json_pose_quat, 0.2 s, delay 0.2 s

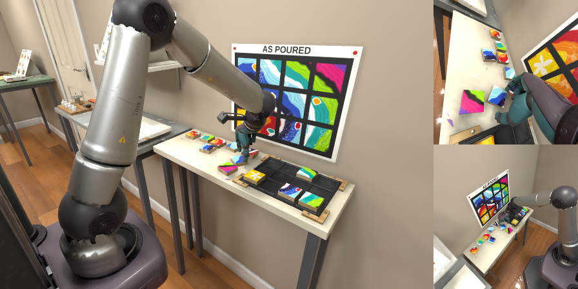R 552 28 47, 0 -1 -100, 58 81 0, 37, tips 15 11 124, 15 82 126, 6 44 74, -10 40 66, -22 39 59. Base. Camera -20 -402 437, 64 62 -45, 69 -73 -2
{"arm": {"position": [0.552, 0.028, 0.047], "rotation": [0.002, 0.307, 0.952, -0.003], "gripper": 0.037, "thumb": [0.015, 0.011, 0.124], "index": [0.015, 0.082, 0.126], "middle": [0.006, 0.044, 0.074], "ring": [-0.010, 0.040, 0.066], "little": [-0.022, 0.039, 0.059]}, "base": [0.000, 0.000, 0.000]}

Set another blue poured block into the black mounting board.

{"arm": {"position": [0.556, 0.044, 0.038], "rotation": [0.001, 0.256, 0.967, -0.002], "thumb": [0.015, 0.010, 0.124], "index": [0.015, 0.083, 0.126], "little": [-0.021, 0.039, 0.059]}}
